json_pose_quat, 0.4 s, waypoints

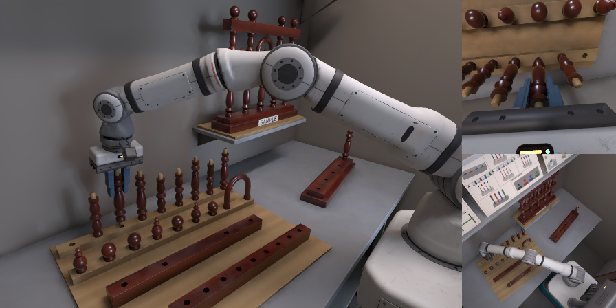R 719 362 135, 14 -1 -99, 12 99 0, 24. Base. Camera 94 684 494, 59 -72 -36, -76 -65 6
{"arm": {"position": [0.719, 0.362, 0.135], "rotation": [0.070, 0.061, 0.996, -0.003], "gripper": 0.024}, "base": [0.000, 0.000, 0.000]}

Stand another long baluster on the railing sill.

{"arm": {"position": [0.713, 0.351, 0.266], "gripper": 0.000}}
